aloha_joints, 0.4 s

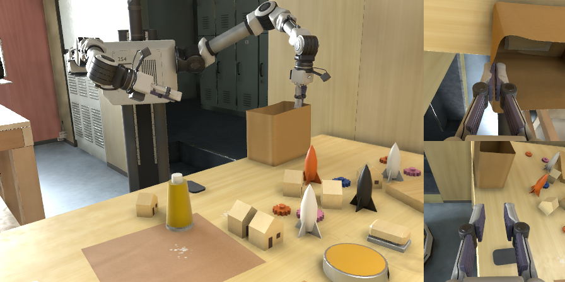R joints 104 -16 27 70 -88 63, 670 125 1059, -29 87 -41, 90 39 20, 26. L joints 152 56 84 -50 -69 27, 473 598 970, -8 -6 -100, 56 -83 1, 1. Torso joints 624. Camera 1789 81 1225, -95 13 -27, 15 99 -3
[2.645, 0.970, 1.475, -0.874, -1.210, 0.478, 0.01, 1.814, -0.277, 0.466, 1.217, -1.537, 1.104, 0.27, 0.624]

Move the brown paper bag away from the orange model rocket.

[2.668, 1.024, 1.456, -0.932, -1.245, 0.465, 0.00, 1.813, -0.276, 0.465, 1.217, -1.538, 1.104, 0.27, 0.624]
